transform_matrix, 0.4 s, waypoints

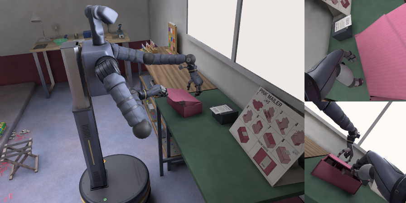R 403 -51 916, 73 13 -67, 66 12 74, 0, tips 14 43 125, 21 53 126, 4 53 125, -13 51 122, -28 53 109. L 624 16 871, -16 21 -96, -42 87 26, 61, tips 15 -9 124, 23 -85 125, 6 -85 125, -10 -40 66, -22 -39 60. Base. Camera 55 -1359 1601, 18 86 -47, 97 -23 -6
right matrix: -0.182 0.660 0.729 0.403 0.983 0.123 0.134 -0.051 -0.001 0.741 -0.672 0.916; gripper: 0.000; thumb: 0.014 0.043 0.125; index: 0.021 0.053 0.126; middle: 0.004 0.053 0.125; ring: -0.013 0.051 0.122; little: -0.028 0.053 0.109
left matrix: -0.895 -0.416 -0.160 0.624 -0.443 0.871 0.211 0.016 0.051 0.260 -0.964 0.871; gripper: 0.061; thumb: 0.015 -0.009 0.124; index: 0.023 -0.085 0.125; middle: 0.006 -0.085 0.125; ring: -0.010 -0.040 0.066; little: -0.022 -0.039 0.060
base: 0.000 0.000 0.000

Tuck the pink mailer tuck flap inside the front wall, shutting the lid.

right matrix: -0.182 0.696 0.695 0.407 0.983 0.132 0.125 -0.053 -0.005 0.706 -0.708 0.914; thumb: 0.015 0.046 0.124; index: 0.020 0.048 0.124; ring: -0.013 0.051 0.121; little: -0.028 0.054 0.109
left matrix: -0.889 -0.428 -0.162 0.612 -0.455 0.866 0.209 0.015 0.051 0.259 -0.965 0.856; thumb: 0.015 -0.010 0.124; ring: -0.010 -0.041 0.066; little: -0.022 -0.040 0.059
